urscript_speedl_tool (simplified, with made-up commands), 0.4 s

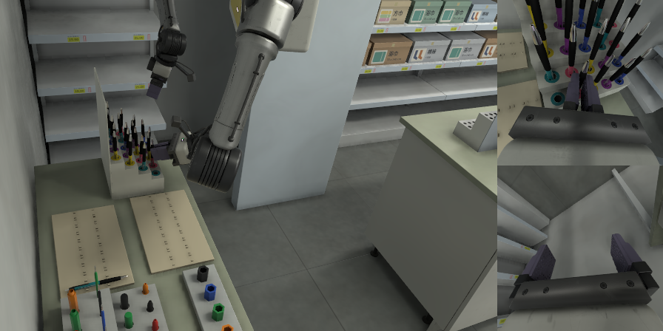R -230 728 1389, -31 95 0, -1 0 -100, 94. L -172 767 1064, -94 34 5, 5 0 100, 8. Base. Camera 871, 7 59 80, 99 -12 0

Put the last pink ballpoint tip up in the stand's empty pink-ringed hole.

right: speedl(in_tool([0.000, 0.000, 0.000, 0.00, 0.00, 0.00]), a=5)
right: rq_move(0)
left: speedl(in_tool([-0.001, 0.000, 0.000, 0.00, 0.00, 0.00]), a=5)
left: rq_move(192)
set_base([0.000, 0.000, 0.000])
